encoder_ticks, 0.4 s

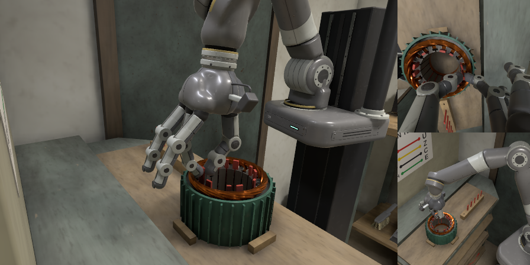R joints 0 27 40 103 -42 62 30, 537 282 146, 11 1 -99, 99 8 11, 1, tips 0 -13 176, 30 94 176, 0 11 178, -30 94 176. Torso joints 735. Camera 713 689 363, -35 -88 -33, -93 36 3
2046,2355,2503,3220,1567,2752,2387,1,0,-13,176,30,94,176,0,11,178,-30,94,176,735

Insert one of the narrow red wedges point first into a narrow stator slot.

2049,2349,2505,3218,1570,2759,2380,14,0,-22,176,30,108,169,0,18,178,-30,108,169,735
